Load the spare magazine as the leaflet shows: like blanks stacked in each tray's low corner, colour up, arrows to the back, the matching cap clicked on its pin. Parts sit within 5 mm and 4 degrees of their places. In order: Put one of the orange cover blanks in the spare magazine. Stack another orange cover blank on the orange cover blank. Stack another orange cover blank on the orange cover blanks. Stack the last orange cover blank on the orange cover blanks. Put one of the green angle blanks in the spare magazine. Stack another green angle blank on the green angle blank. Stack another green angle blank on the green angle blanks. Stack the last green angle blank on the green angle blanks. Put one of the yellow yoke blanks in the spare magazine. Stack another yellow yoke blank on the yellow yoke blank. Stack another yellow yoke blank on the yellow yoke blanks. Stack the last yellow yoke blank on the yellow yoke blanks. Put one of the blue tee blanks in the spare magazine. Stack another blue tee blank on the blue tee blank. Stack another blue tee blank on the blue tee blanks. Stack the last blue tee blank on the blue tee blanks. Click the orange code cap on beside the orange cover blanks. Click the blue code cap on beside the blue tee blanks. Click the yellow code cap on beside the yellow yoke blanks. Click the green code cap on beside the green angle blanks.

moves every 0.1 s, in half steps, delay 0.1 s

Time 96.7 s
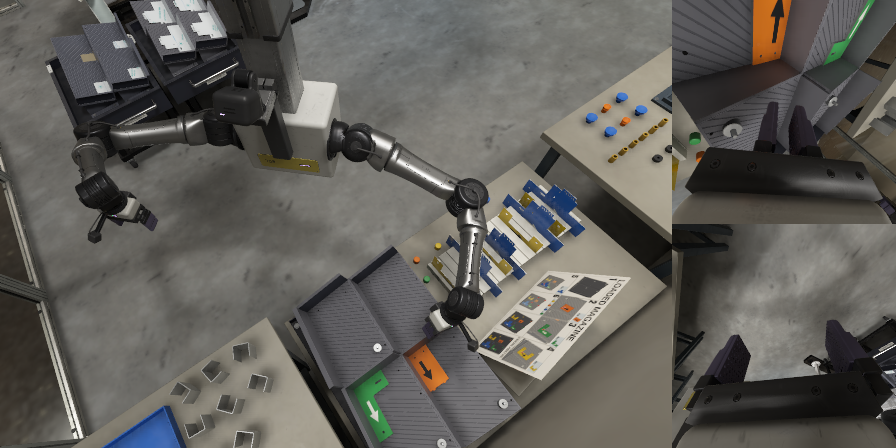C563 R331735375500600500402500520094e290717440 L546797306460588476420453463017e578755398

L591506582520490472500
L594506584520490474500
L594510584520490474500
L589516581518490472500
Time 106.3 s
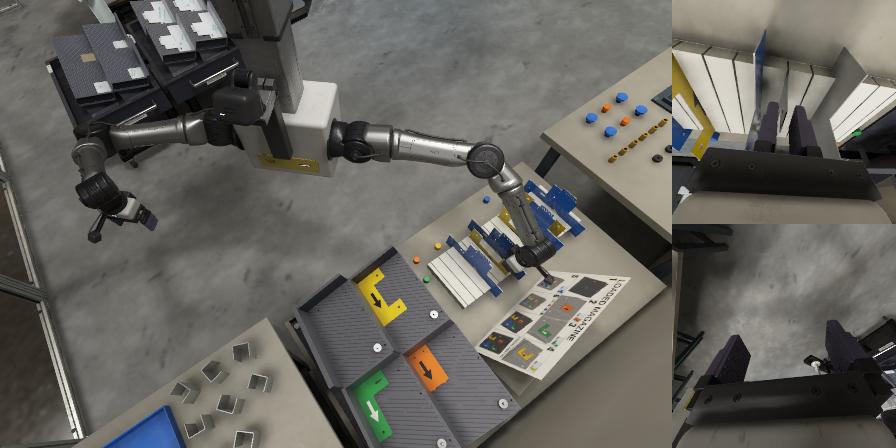C563 R331735375500600500402500520094e291717440 L621822364488598513417497444017e586734415

L500512500
L502502500
hold
hold
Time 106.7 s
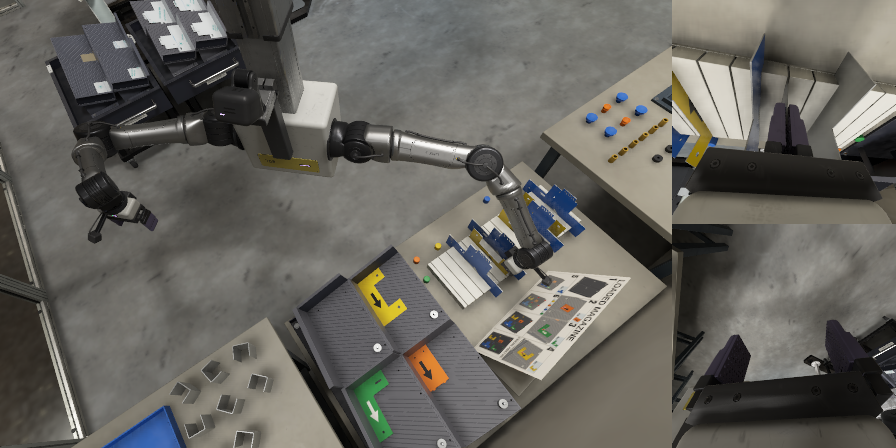C563 R331735375500600500402500520094e291717440 L622824364488599513417498444001e586736414

hold
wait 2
L500476500
L500450500
L504424500
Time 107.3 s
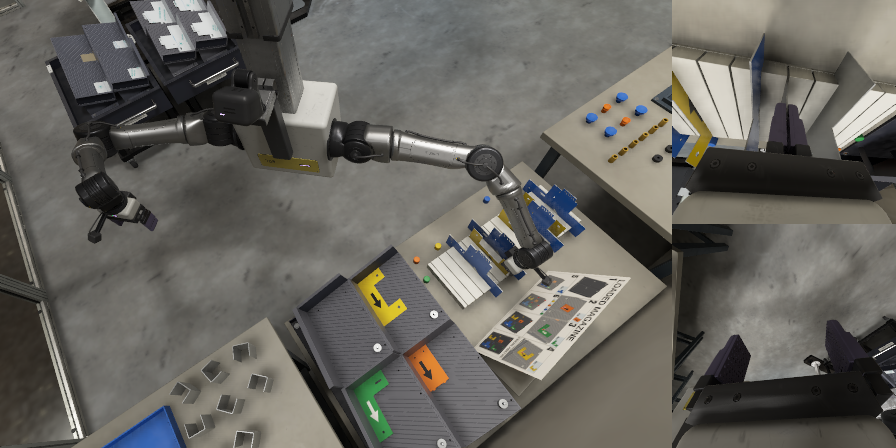C563 R331735375500600500402500520094e291717440 L621823364488599513417497444001e586734415

L502410500
L502394500
L500386500
L500382500e487424513
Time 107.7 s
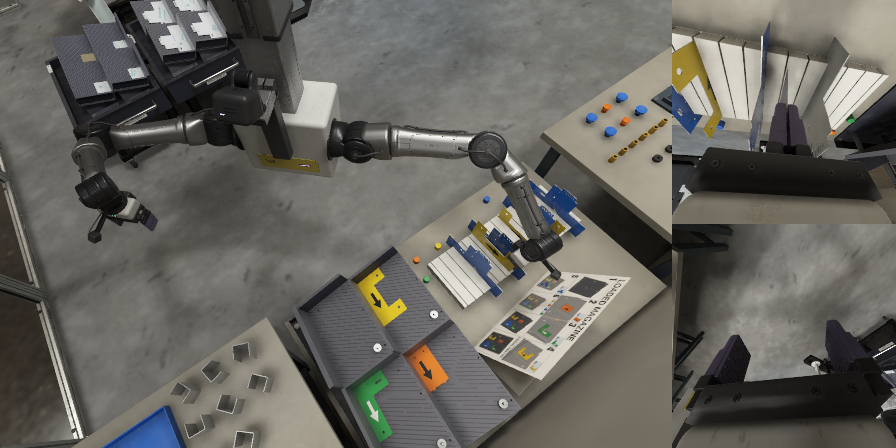C563 R331735375500600500402500520094e291717440 L622805364489599512417498444001e586721417

L494382499500500502500e485428513
L471394488497502506500e485436517
L442412479491504513500e486444525
L413452469485506517500e492462525
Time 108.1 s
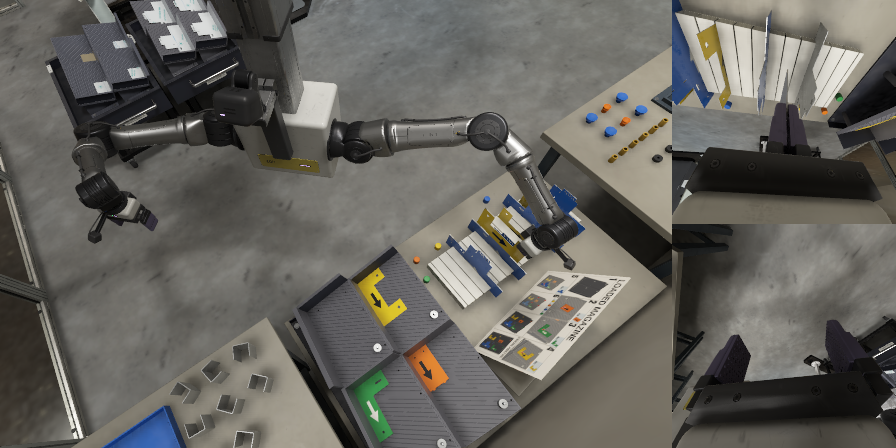C563 R331735375500600500402500520094e291718440 L620782363488599511417496444001e583706421

L396490463482506520500e498484522
L386518460480506522500e504502518
L386526460480506522500e505510512
L386528460480506522500e508518505
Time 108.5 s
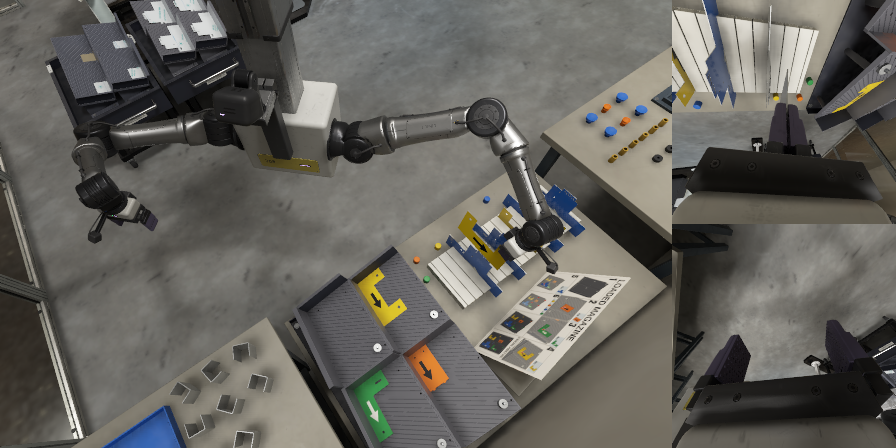C563 R331735375500600500402500520094e291717440 L597778355474597498417477450001e582701426

L386528458480506522500e510526501
L386528458480506524500e510530497
L386530458480508524500
L386528460478508522500
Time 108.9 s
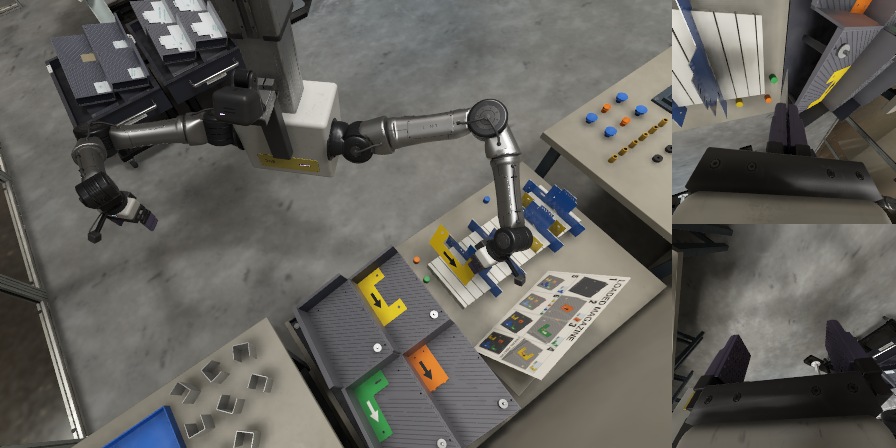C563 R331735375500600500402500520094e291718440 L574783347460590486419458458001e584707425

L386528460478506522500
L386528460480506522500
L386528458480506522500
L386530458480506522500
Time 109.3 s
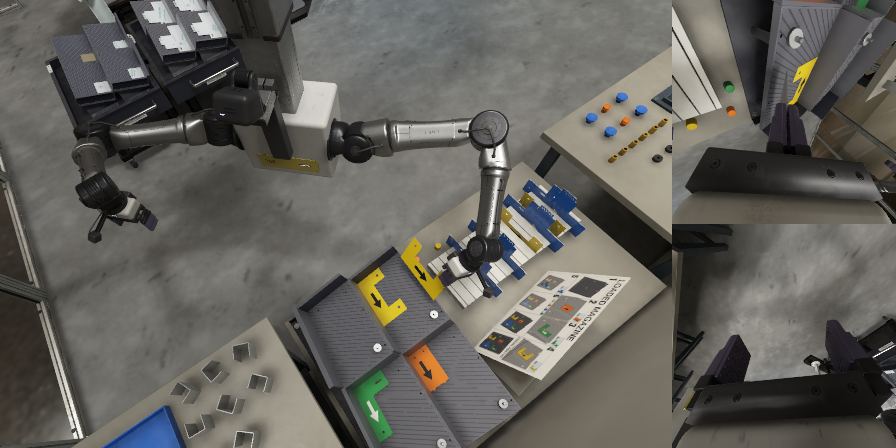C563 R331735375500600500402500520094e291718440 L551789338447581476425441470001e586717422

L390538459482506522500
L398548463485506517500
L409556464487504513500
L431556472493502509500
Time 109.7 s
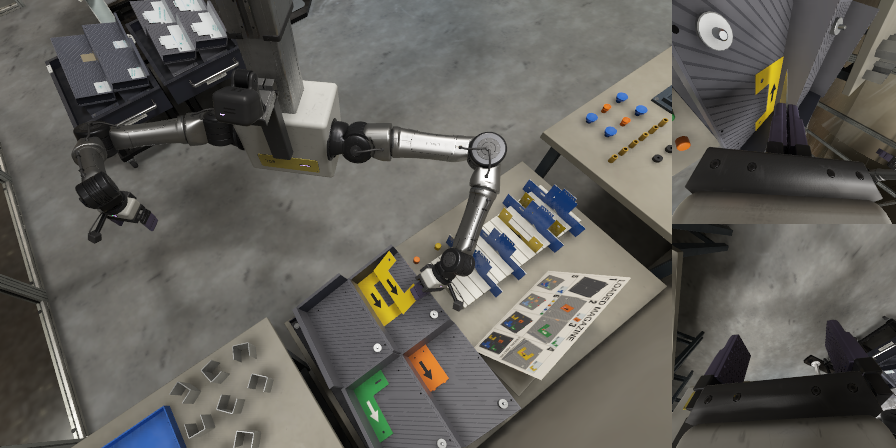C563 R331735375500600500402500520094e291718440 L532796331437571469431430479001e586729416

L454548480497500506500
L479528490
hold
hold
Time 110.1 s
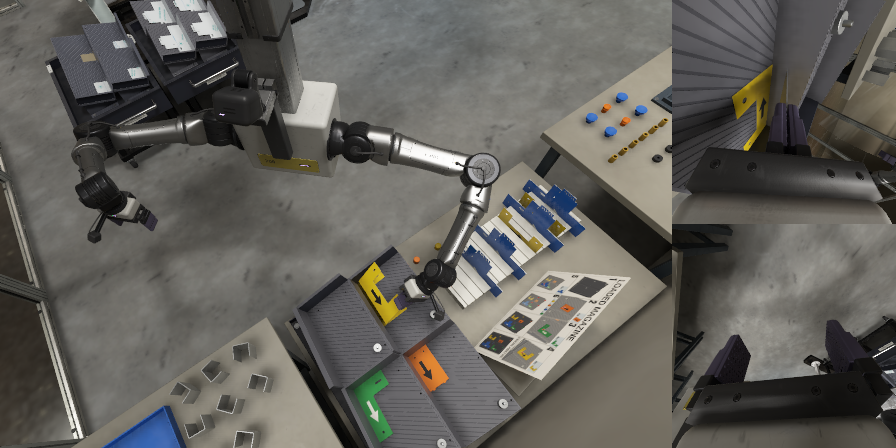C563 R331735375500600500402500520094e291718440 L522805327434567467434427483001e585742410

L500500500
L498502500
L496516500
L496530500
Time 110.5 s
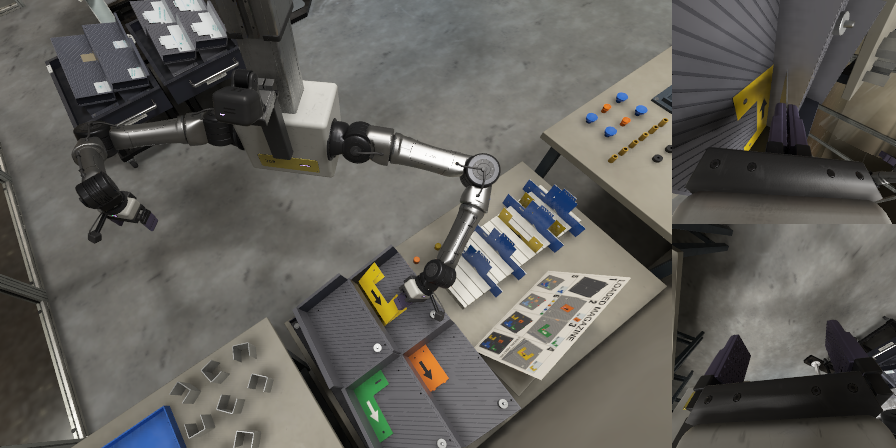C563 R331735375500600500402500520094e291718440 L522805327434567467434427483001e585743410

L496540500500502502500
L496538500500502502529
L496524500
L500508500
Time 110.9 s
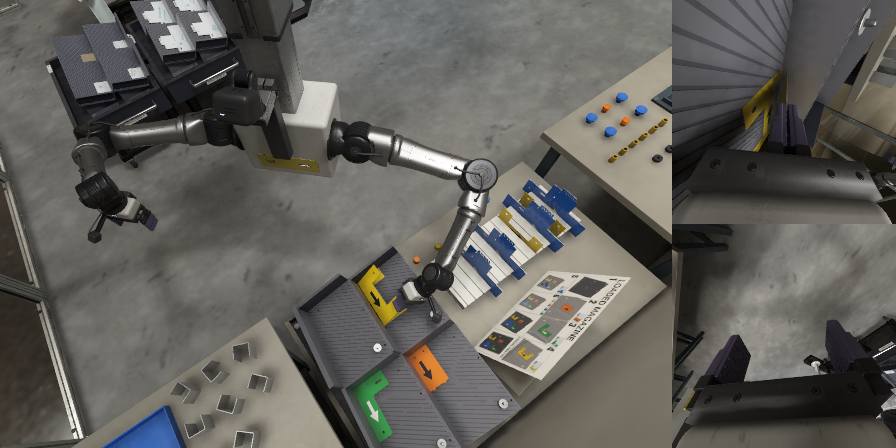C563 R331735375500600500402500520094e291718440 L521813327433567468435426483003e584748409

hold
hold
hold
hold
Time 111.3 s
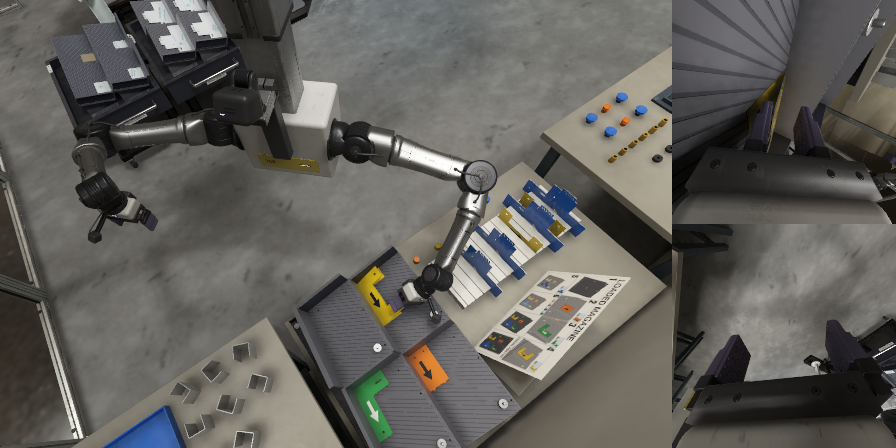C563 R331735375500600500402500520094e291718440 L521813327433567468435426483030e584748409

hold
L515492509
L530480518
L542460524
L542440524
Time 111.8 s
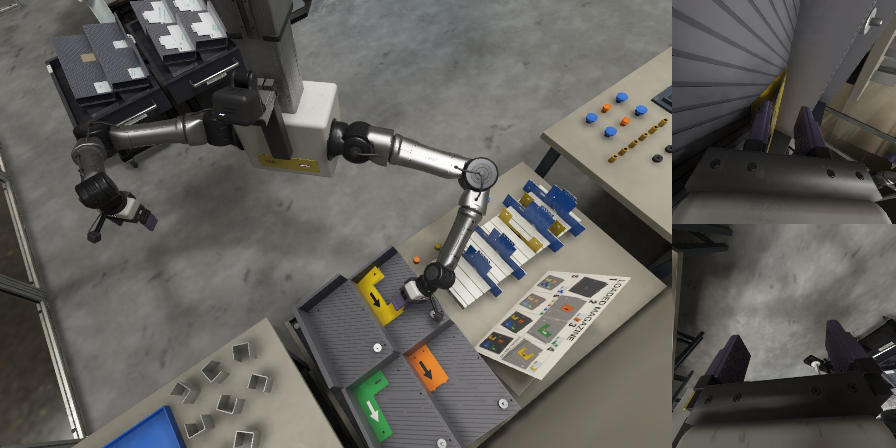C563 R331735375500600500402500520094e291718440 L524811329433567468435426483030e585741412

L534420521
L525410516
L519408514500500500500
L517414513
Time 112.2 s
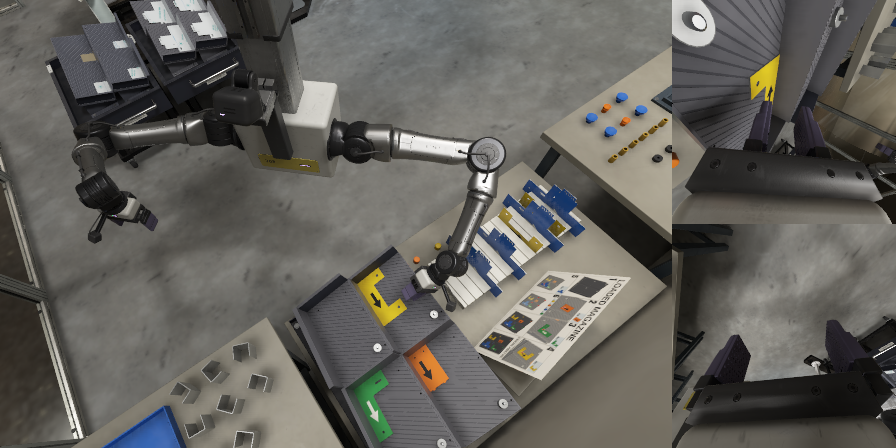C563 R331735375500600500402500520094e291718440 L531794333433567467435426483030e586724418

L515430509
L511450507
L504474504
hold
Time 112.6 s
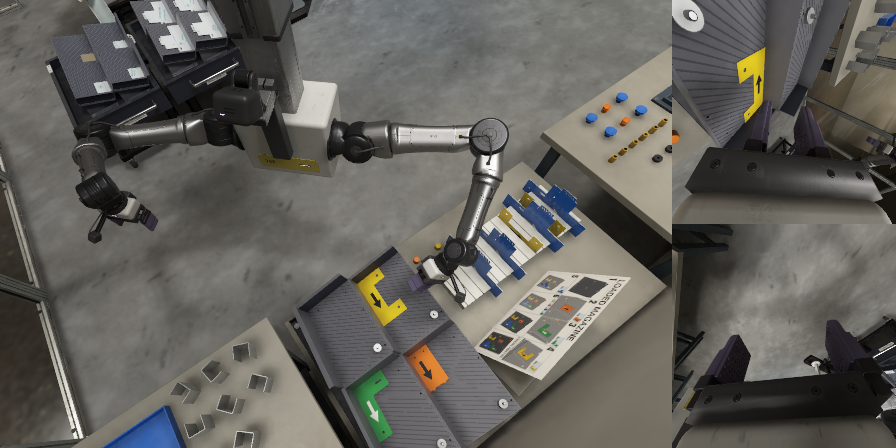C563 R331735375500600500402500520094e291718440 L534781335433567467434426483030e586716422

hold
L500500500
B500501501
B495505506
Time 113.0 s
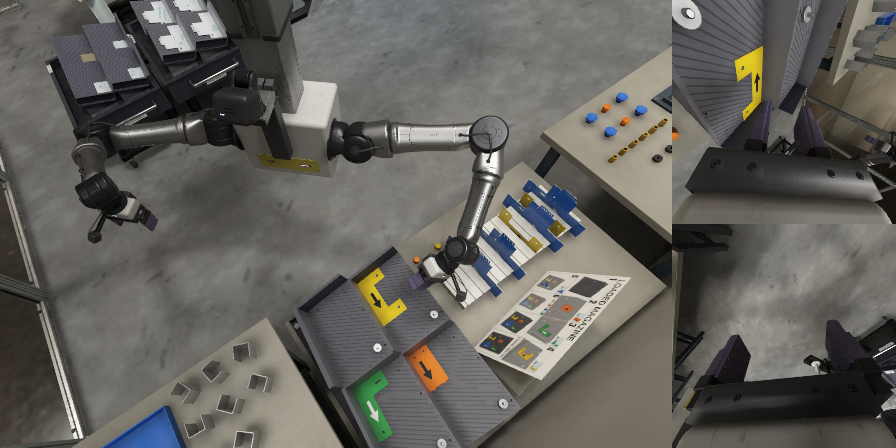C563 R331735375500600500402500520094e291718440 L534781335433567467435426483030e586716422

B486513516
B477523528
B469533539
B462541548
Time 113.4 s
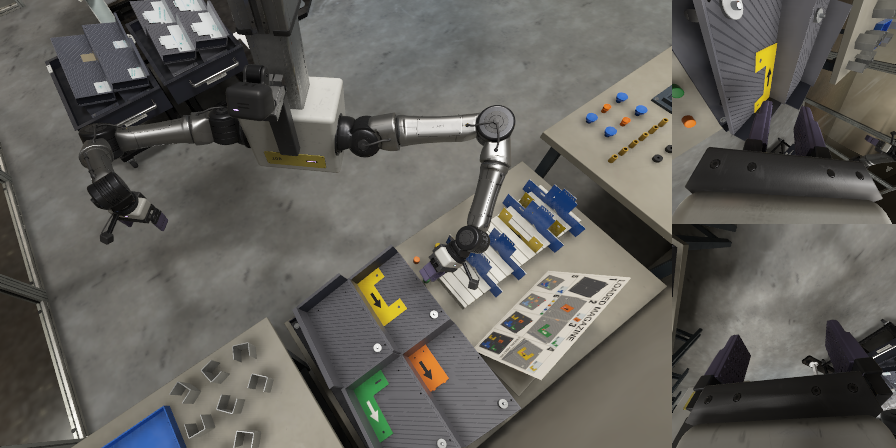C563 R346735373500600500401500513094e302718436 L552781349435567463436426479030e598716438

B458547553
B458551556
B461552556
B465551554
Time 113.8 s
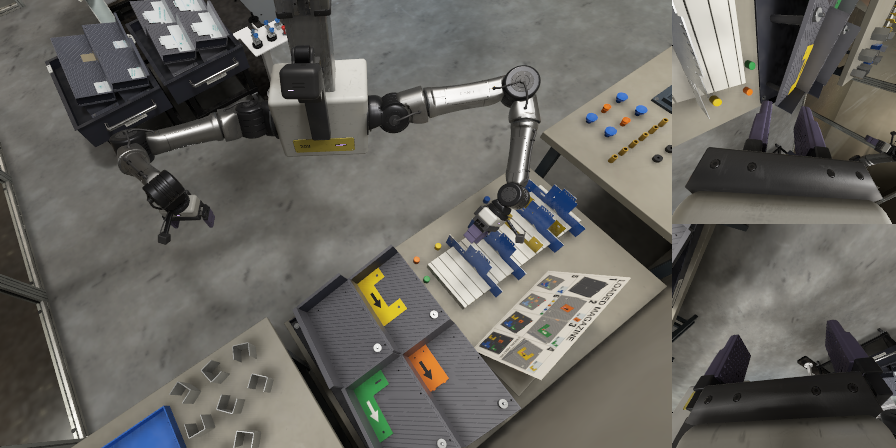C563 R379735373500600500400500499094e323718430 L586781377441567454439426470030e616716467

B470546548
B477539539
B485529529
B491518517
